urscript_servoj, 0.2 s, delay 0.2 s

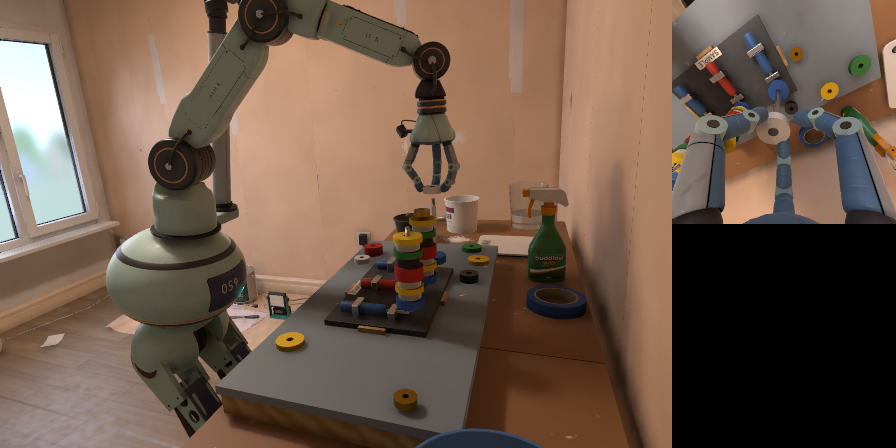R joints -14 27 81 -2 64 -15, 530 133 1021, 0 1 -100, 86 50 0, 36, tips 0 -29 146, 18 11 144, -24 14 146. Torso joints 263. Base. Camera 713 -818 1196, -39 88 -25, 92 38 -8
servoj([-0.2446, 0.4738, 1.4077, -0.0336, 1.1170, -0.2704])
rq_move(191)
set_thumb([0.000, -0.029, 0.146])
set_index([0.018, 0.011, 0.144])
set_middle([-0.024, 0.014, 0.146])
set_torso([0.263])
set_base([0.000, 0.000, 0.0000])

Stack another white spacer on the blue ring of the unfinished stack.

servoj([-0.2410, 0.4950, 1.4331, -0.0342, 1.0696, -0.2723])
rq_move(217)
set_thumb([0.000, -0.025, 0.144])
set_index([0.019, 0.011, 0.144])
set_middle([-0.020, 0.007, 0.144])
set_base([0.000, 0.000, 0.0001])
